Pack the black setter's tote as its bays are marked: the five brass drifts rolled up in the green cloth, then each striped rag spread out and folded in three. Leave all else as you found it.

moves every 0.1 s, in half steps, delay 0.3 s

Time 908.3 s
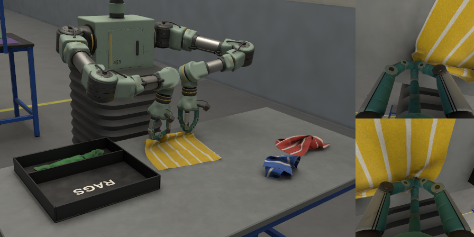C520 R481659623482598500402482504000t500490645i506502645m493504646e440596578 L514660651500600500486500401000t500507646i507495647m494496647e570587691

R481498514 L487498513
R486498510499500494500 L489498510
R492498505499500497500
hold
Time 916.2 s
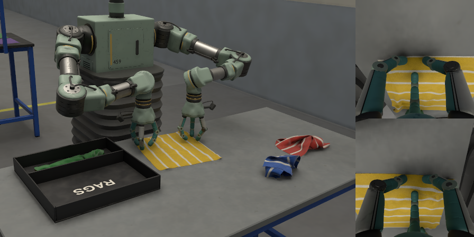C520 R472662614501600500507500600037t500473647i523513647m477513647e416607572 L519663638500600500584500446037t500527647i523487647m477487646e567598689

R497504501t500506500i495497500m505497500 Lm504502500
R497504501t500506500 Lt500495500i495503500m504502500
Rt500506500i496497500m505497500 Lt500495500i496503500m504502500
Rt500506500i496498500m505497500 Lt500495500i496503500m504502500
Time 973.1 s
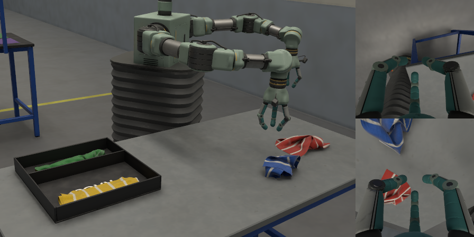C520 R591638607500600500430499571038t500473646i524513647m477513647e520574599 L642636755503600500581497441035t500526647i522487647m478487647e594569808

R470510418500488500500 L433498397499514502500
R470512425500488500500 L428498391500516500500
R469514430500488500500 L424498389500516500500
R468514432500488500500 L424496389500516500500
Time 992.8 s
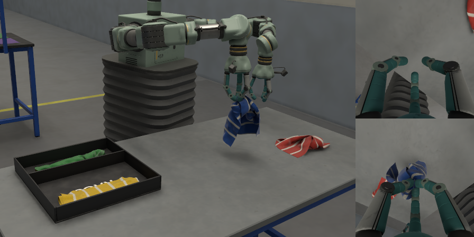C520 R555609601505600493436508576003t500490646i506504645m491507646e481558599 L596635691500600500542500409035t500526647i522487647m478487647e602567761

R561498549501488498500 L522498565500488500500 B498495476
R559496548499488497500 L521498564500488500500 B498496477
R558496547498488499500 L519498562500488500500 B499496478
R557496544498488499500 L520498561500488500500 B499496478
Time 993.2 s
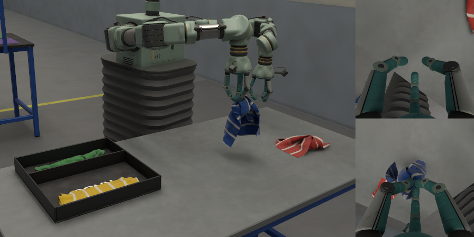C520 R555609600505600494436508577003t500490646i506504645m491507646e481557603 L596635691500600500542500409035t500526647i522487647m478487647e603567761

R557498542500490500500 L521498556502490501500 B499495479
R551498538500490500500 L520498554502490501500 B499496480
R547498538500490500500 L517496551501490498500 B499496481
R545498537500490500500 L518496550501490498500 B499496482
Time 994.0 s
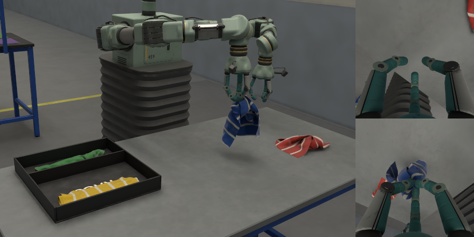C520 R555609600505600493436508576003t500490646i506504645m491507646e481557610 L596635691500600500542500409035t500526647i522487647m478487647e603568761

R531498525500494500500 L511498534 B500497488
R526498522500494500500 L509498530500494500500 B499497489
R521498519 L507496526 B499498491
R517496518500496500500 L504496524501496498500 B500499492
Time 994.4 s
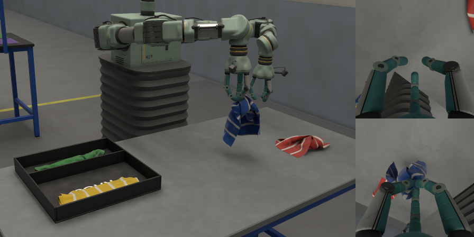C520 R555609601505600493436508577003t500490646i506504645m491507646e482557614 L596635691500600500543500409035t500526647i522487647m478487647e603569761

R517496518500496500500 L505496522500496500500 B500499493
R513498513 L505498518500496500500 B500499495
R508498510 L502498511 B500499497
R501498506499498497500 L500496507 B500499498
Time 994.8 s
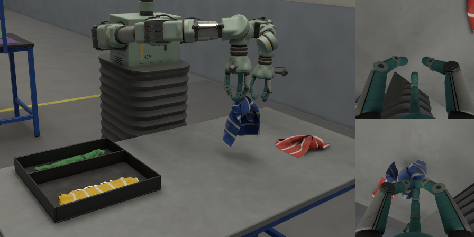C520 R555609601505600493436508576003t500490646i506504645m491507646e483557617 L596635691500600500542500409035t500526647i522487647m478487647e602569761

R498498503
L496496502
R496498502500500500500
hold
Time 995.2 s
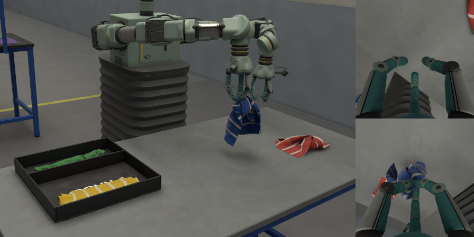C520 R556609601505600493436509576003t500490646i506504645m491507646e483557618 L596635692500600500543500410035t500526647i522487647m478487647e602569762

hold
hold
hold
hold
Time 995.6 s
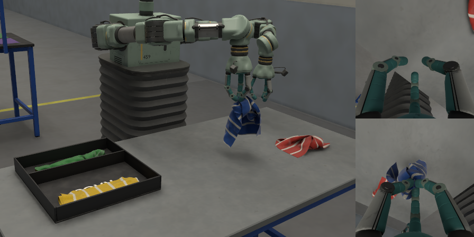C520 R556609601505600493436509576003t500490646i506504645m491507646e483557618 L596635692500600500543500410035t500526647i522487647m478487647e602569762

hold
hold
hold
R492504505 L495496497
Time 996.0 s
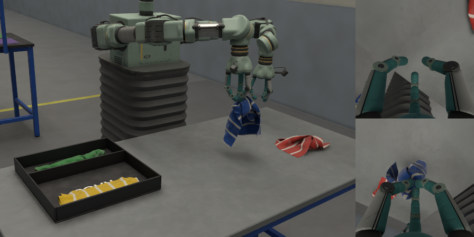C520 R556609601505600493436509576003t500490646i506504645m491507646e483557618 L596635692500600500543500410035t500526647i522487647m478487647e602569762

R488510507500498500500 L491496492500502500500
R478524512500494500500 L485496483500504500500
R470536514500492500500 L479496474500506500500
R461552520502490501500 L472496463500508500500
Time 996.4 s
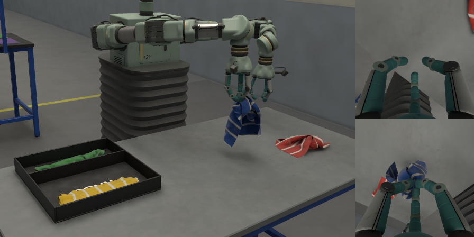C520 R556610602505600493435509576003t500490646i506504645m491507646e482557618 L596635691500600500543500410035t500526647i522487647m478487647e602569761

R454560523502488501500 L467496455501508498500
R449564527503486502500 L465498451501508498500
R444562528502484504500 L465498451500508500500
R438558526502484504500 L466500449500508500500
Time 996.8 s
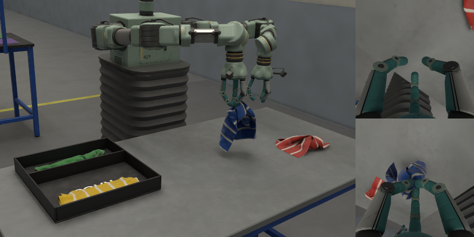C520 R551618604505600494432508572003t500490646i506504645m491507646e477561612 L592635686500600500539500408035t500526647i522487647m478487647e603569755

R433554526503484502500 L469500449
R430552524503484502500 L469502449498506499500
R428550522503484502500 L470502447498506499500
R426548521503484502500 L470502447
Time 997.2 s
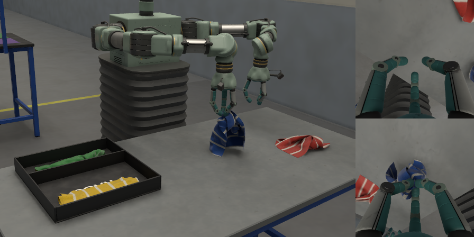C520 R541628608504600495425506566003t500490646i506504645m491507646e468567606 L587635678500600501535501406035t500526647i522487647m478487647e603569746

R425548523504484505500 L470502447500506500500
R427548524504484505500 L468502446
R427550524504484505500 L468502446500506500500
R427548524503484502500 L469504449
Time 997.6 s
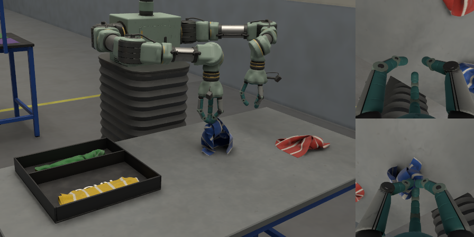C520 R532635611503600497420504560003t500490646i506504645m491507646e461571602 L584636670500600500533500405035t500526647i522487647m478487647e603569739

R425546523503484502500 L469504449500506500500
R424542525503484502500 L465504444
R423538524503486502500 L462504437
R420534524502486501500 L458506432
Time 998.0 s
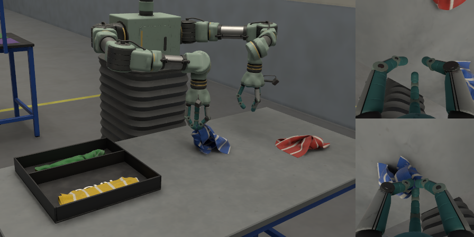C520 R520644615501600499415501553003t500490646i506504645m491507646e453576599 L579637661500600500530500405035t500526647i522487647m478487647e601569729

R420530524500488500500 L456508431
R424526525500490500500 L457508434
R433522523500492500500 L462506442
R449514517500492500500 L472504455
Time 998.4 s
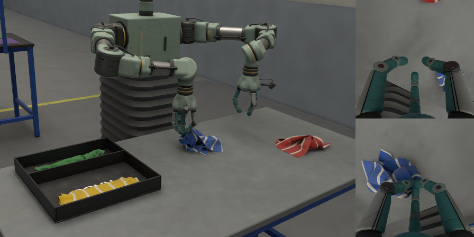C520 R508650619500600500411500545003t500490646i506504645m491507646e443580596 L573638651500600501528501404035t500526647i522487647m478487647e598570718

R464508512 L481502471
L488500485
hold
hold
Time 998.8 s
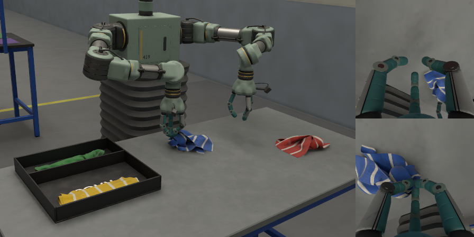C520 R498654622501600500409500541003t500490645i506504645m491507646e434583595 L568639642500600501528501404035t500526647i522487647m478487647e593571707

hold
hold
hold
R497500501
L497498501
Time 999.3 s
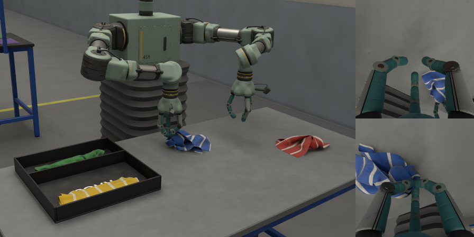C520 R496655622500600500408500540003t500490645i506504645m491507646e432583595 L567640640500600500528500404035t500526647i522487647m478487647e592572705

hold
R497498501
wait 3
L497496501
R499498502t500521487i475485480m527483478 L494498498
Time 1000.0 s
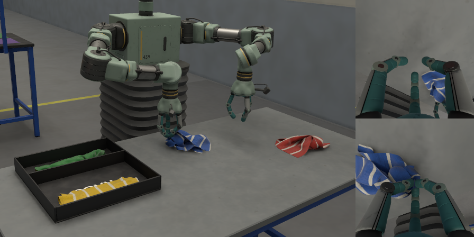C520 R496655622500600500408500540003t500490645i506504645m491507646e432583595 L566640640500600500528500404035t500526647i522487647m478487647e592572705

Rt500517490i480488485m523485483 L490498493498496499500
R497500501t500515492i482489487m521486486 L487498491498494499500
Rt500511494i487492491m516489490 L482498488498492499500
R496502502t500502498i498498497m505496496 L478500486500492500500
Rt500496501i506503501m497500500 L478500483500490500500
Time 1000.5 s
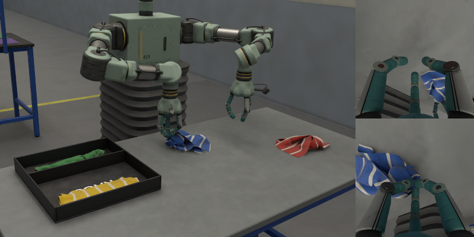C520 R496655622500600500408500540003t500490646i506504645m491507647e432583595 L565640639500600500530500405035t500526647i522487647m478487647e592572704

Rt500495501i507504501m495501500 L476500482500490500500
R496500502t500493501i510505502m492502500 L476500482500490500500
Rt500495500i506503501m495502500 L476500482500490500500
R496500502t500495500i505503500m495503500 L476500482500490500500
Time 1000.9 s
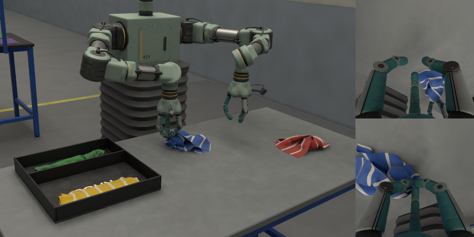C520 R495655622500600500408500540010t500486647i510506646m489507646e432583595 L562640636500600500535500406035t500526647i522487647m478487647e590573700

R497500501i503502500 L476500482500488500500
R496500502t500496500i504502500m496503500 L474500481497488501500
R494496501t500497500i503502500 L473500480497488501500
R487486501t500496500i504502500m496502500 L465504473498484499500
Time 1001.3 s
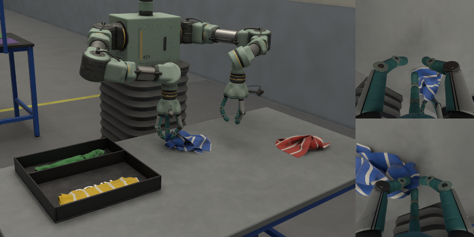C520 R495656622500600500408500540023t500480647i517510646m483509646e432584595 L559640633500600500539500408035t500526647i522487647m478487647e588573697

R481472500500502500500 L456506464500482500500
R471462498500512500500 L448510459500482500500
R463456495500524500500 L445512460500484500500
R458454494500534500500 L445512460500486500500
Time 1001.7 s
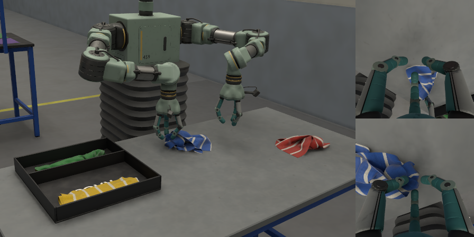C520 R494655622500600500408500540032t500476647i521512646m479512646e431583595 L554641629500600499546499411035t500526647i522487647m478487647e585574693

R457454493500538500500 L449512462500488500500
R458458494500538500500 L452512467500490500500
R463462495499534502500 L459510471500492500500
R472470496499528502500 L468508479498494499500
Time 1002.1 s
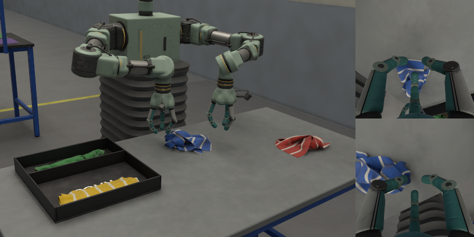C520 R488648621500600500415500552034t500475647i522512647m478512646e425580594 L546643622500600500554500416035t500526647i522487647m478487647e578577685

R481478497499518502500 L478504486497494501500
R490486501500510500500
R496492502
L499498502500500500500
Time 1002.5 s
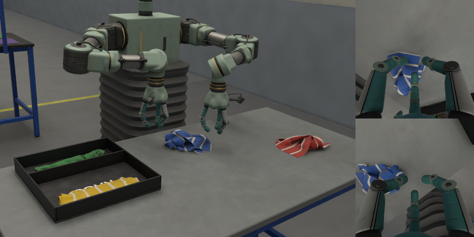C520 R482643619500600500426500567034t500475647i522512647m478512646e418578594 L539645617500600500558500419035t500526647i522487647m478487647e572578679

hold
hold
hold
hold
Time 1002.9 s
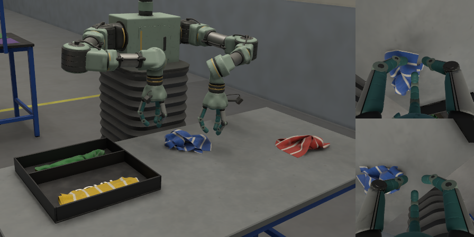C520 R481642619500600500428500569034t500475647i522512647m478512646e416577594 L538646616500600500559500419035t500526647i522487647m478487647e571579679

hold
R502498504 L502496504
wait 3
L499502504
L498506503500498500500
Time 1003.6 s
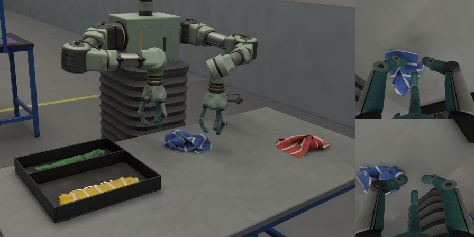C520 R481642619500600500428500569034t500475647i522512647m478512646e416577594 L538646616500600500559500419035t500526647i522487647m478487647e571579678

L493516503500494500500
L489524502500492500500t500499499i499501499m502501499
L484534502500490500500t500499500i500501500m501500500
L480542501500488500500
L482546502500490500500
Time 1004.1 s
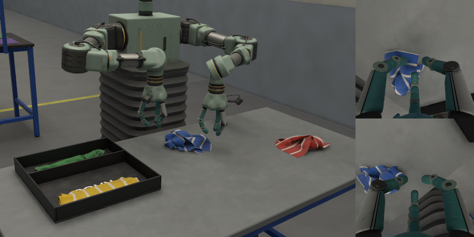C520 R481642619500600500428500569034t500475647i522512647m478512646e416577594 L538647616500600500560500420035t500526647i522487647m478487647e571580678

L486548503500492500500
L493546503i500499500
L497540505
L498530503
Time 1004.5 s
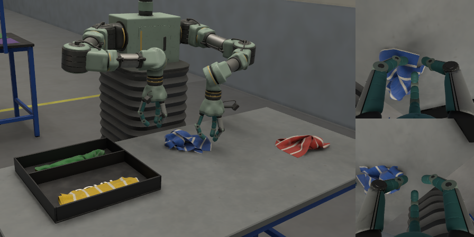C520 R481642619500600500428500569034t500475647i522512647m478512646e416577594 L535653616500600500564500424034t500525647i522488647m478487647e569584677

L498520503
hold
L501502503
hold
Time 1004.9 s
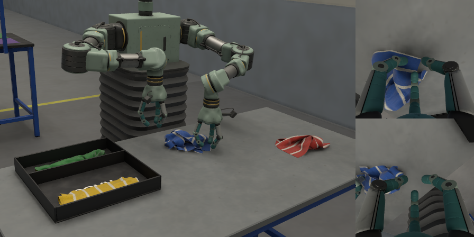C520 R481642619500600500428500569034t500475647i522512647m478512646e416577594 L534660616500600500566500425034t500525647i522487647m478487647e567589677

hold
L501498503
L501500503
L501504503
L501506503
L499506504
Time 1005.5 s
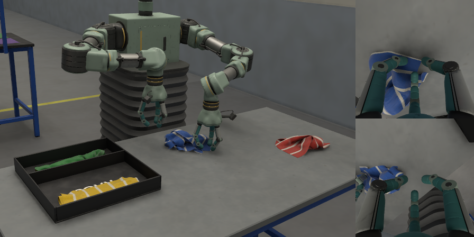C520 R481642619500600500428500569034t500475647i522512647m478512646e416577594 L534662616500600500566500425034t500525647i522487647m478487647e567590677

L499504504
L499504504t500495500i496503500m504503500
Li496502500
L501504503t500495500i496502500
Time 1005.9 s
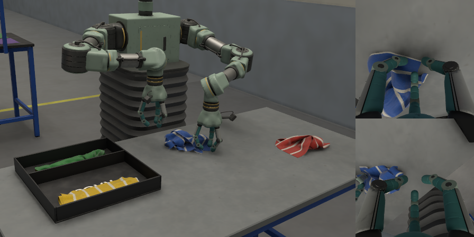C520 R481642619500600500428500569034t500475647i522512647m478512646e416577594 L534663616500600500566500425034t500525647i522487646m479487646e567591677

Lt500495500i496502500m504502500
Lt500495500
Lt500495500i497502501m503502501
Lt500495500i497502501m503502501
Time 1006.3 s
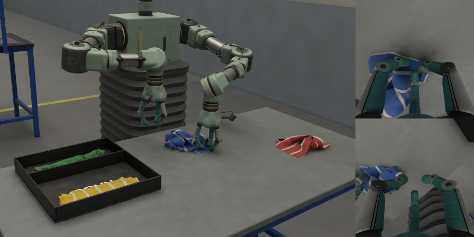C520 R481642619500600500428500569034t500475647i522512647m478512646e416577594 L534663616500600500566500425023t500519647i517490646m483490646e567591677

Lt500495500i497502501m503502501
Lt500495500i496502500m504502500
Lt500495500i496502500m504503500
Lt500494500i496502500m504503500
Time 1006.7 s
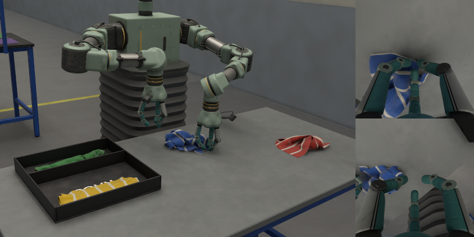C520 R481642619500600500428500569034t500475647i522512647m478512646e417577594 L534663616500600500566500425014t500513647i514492647m487492646e567591677

Lt500494499i496502500m504503500
Lt500493499i495503500m504503500
L501504506t500498499i499501500m505504500
Lt500497498i498502499m501502499
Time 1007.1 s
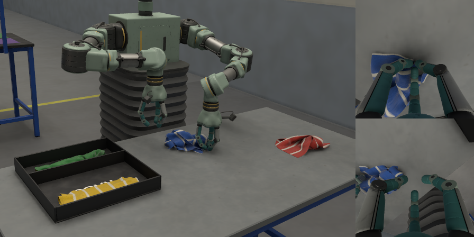C520 R481642619500600500428500569034t500475647i522512647m478512646e417577594 L534663615500600500566500425006t500510648i511493647m491494647e567591677

Lt500487493i486509491m513508491
L501504506t500477487i475515482m524514481
Lt500472481i468519473m531519473
L499502504i472516475
Lt500476483i472516476m526518476
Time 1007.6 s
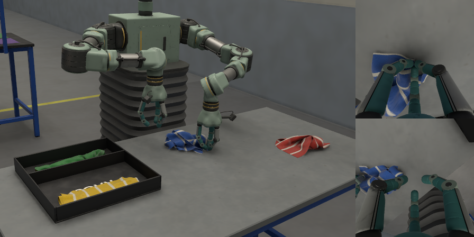C520 R481642619500600500428500569034t500475647i522512647m478512646e416577594 L534663616500600500566500425003t500508647i510494647m492495647e567591677

L499502504
hold
L499504504
hold
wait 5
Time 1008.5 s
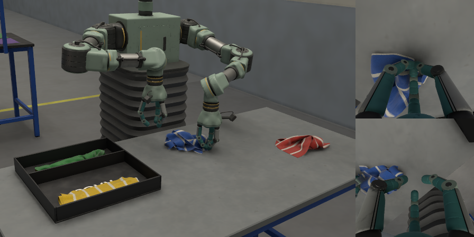C520 R481642619500600500428500569034t500475647i522512647m478512646e416577594 L534663616500600500566500425000t500504646i506497645m496495645e567591677

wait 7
L502500504
L502494504500498500500
L505484503500496500500
L511472502500494500500
L515460503500494500500
L521454501500492500500
L533456505500486500500
L546460506499480502500
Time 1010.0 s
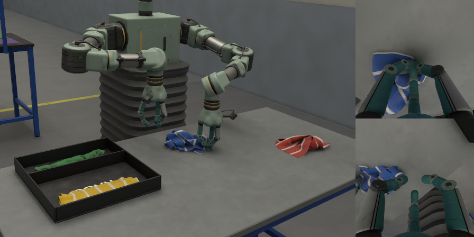C520 R482642619500600500428500569034t500475647i522512647m478512646e416577594 L535661616500600500567500426000t500504646i506497645m496495645e567590677

L558466509500474500500
L564472511500472500500
L570472510500470500500
L573472509500470500500
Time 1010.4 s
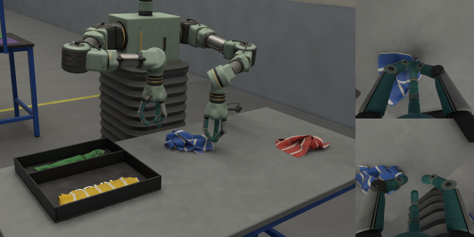C520 R481642619500600500428500569034t500475647i522512647m478512646e416577594 L542654616500600500575500433000t500504646i506497645m496495645e571585680

L576472511500468500500t500478485i475514479m524516479
L578472512500468500500t500484490i482510487m517512487
L581472512500468500500t500491494i489505493m509507493
L581470512500466500500t500498498i498500499m501502499
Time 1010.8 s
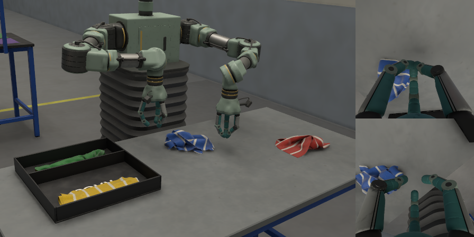C520 R482642619500600500428500569034t500475647i522512647m478512646e416577594 L552650617500600500584500445000t500504646i506497645m496495645e575583683

L581470512500466500500t500498498i498500499m500502499
L581470512500466500500t500498498i498500499m501502499
L581472512500468500500
L573474512500470500500
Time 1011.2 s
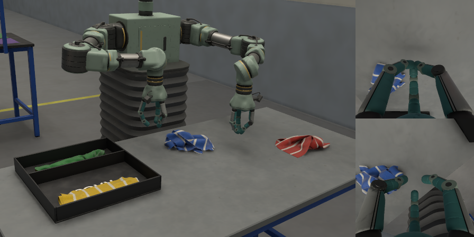C520 R482642619500600500428500569034t500475647i522512647m478512646e416577594 L565646618500600500592500462000t500506646i508496646m495494646e579580687

L560478510500476500500
L542482508500482500500
Lt500496499
Lt500499500i498500501m500502501
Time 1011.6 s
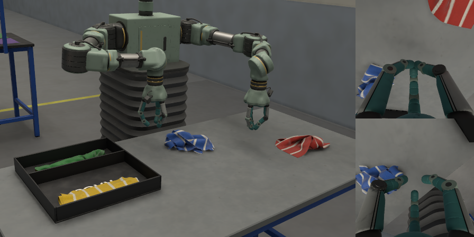C520 R482642619500600500428500569034t500475647i522512647m478512646e416577594 L578642620499600500598501479000t500506646i508495646m494494646e582578690

hold
Lt500499500m501502501
Lt500500499i499500499m500501499
Lt500497498i495502497m503503497
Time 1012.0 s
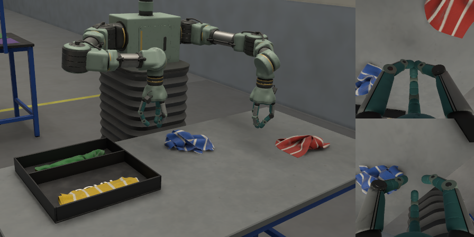C520 R482642619500600500428500569034t500475647i522512647m478512646e416577594 L582640620499600500599501485001t500507647i508495647m494494647e583577691

Lt500496498m504503497
Lt500494497i492503496m507504496
Lt500496498i495501498m504503498
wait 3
L492498502500502500500
L484500499500506500500
L468502498500512500500t500499499i497501499m502502499
L454504497498520499500t500503500i501499500m498499500
L439506494498526499500t500507500i504497500m495497500
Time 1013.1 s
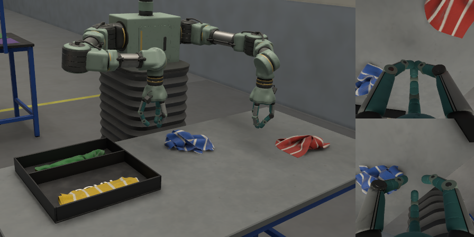C520 R482642619500600500428500569034t500475647i522512647m478512646e416577594 L581640620499600500599501484000t500507646i507495647m494495646e583577691

L429508492500532500500i503497500m496498500
L422508492500534500500t500507500i506496500m494497500
L422508492500534500500
L420508491500534500500t500505500i505497500m494498500
